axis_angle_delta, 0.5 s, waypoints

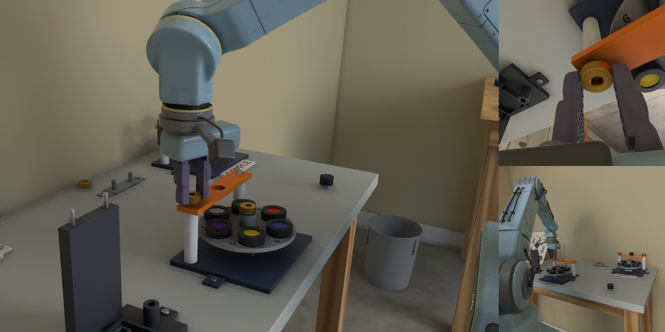R 556 332 112, 0 0 -100, -34 -94 0, 22. Base. Camera 224 867 367, 39 -86 -32, -90 -43 5

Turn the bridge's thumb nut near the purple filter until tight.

position: 0.8 -1.0 0.1; rotation: 0.01 -0.01 -1.00 66.4; gripper: 1.5
base: 0.0 0.0 0.0
